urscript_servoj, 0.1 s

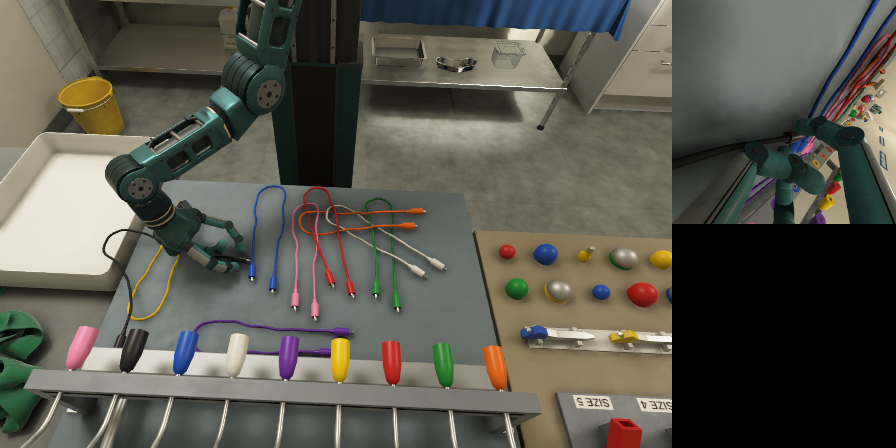R joints 44 16 67 7 -88 -128, 369 -140 867, 10 75 -65, 9 65 76, 35, tips 0 30 107, 21 12 152, -20 12 152. Torso joints 824. Base. Camera 780 68 1526, -61 0 -79, -3 100 3
servoj([0.7762, 0.2757, 1.1664, 0.1279, -1.5413, -2.2259])
rq_move(195)
set_thumb([0.000, 0.030, 0.107])
set_index([0.021, 0.012, 0.152])
set_middle([-0.020, 0.012, 0.152])
set_torso([0.824])
set_base([0.000, 0.000, 0.0000])

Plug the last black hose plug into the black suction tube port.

servoj([0.7760, 0.2743, 1.1690, 0.1270, -1.5416, -2.2248])
rq_move(221)
set_index([0.006, 0.004, 0.150])
set_middle([-0.004, 0.003, 0.148])
set_base([0.000, 0.000, 0.0002])
